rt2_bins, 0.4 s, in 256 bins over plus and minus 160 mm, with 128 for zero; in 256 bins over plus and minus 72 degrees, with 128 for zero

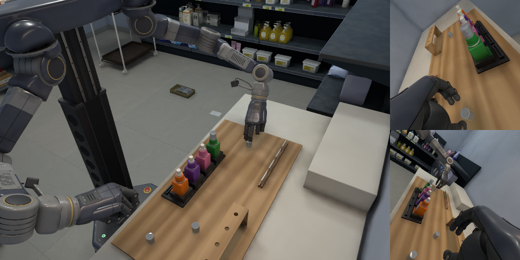R 465 -346 231, 12 32 -94, 32 88 34, 36, tips 15 22 124, 24 72 125, 6 72 125, -10 40 66, -22 40 59. L 535 251 71, 0 0 -100, -26 97 0, 37, tips 15 -21 124, 24 -73 125, 7 -73 125, -10 -40 66, -22 -39 59. Base. Camera 859 -578 803, -45 63 -63, 84 55 -5

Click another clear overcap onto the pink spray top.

0 128 128 128 128 128 128 161 128 128 128 128 128 128 128 128 128 128 128 128 128 128 128 128 128 107 128 127 128 157 128 128 128 128 128 128 128 128 128 128 128 128 128 128 128 128 128 128
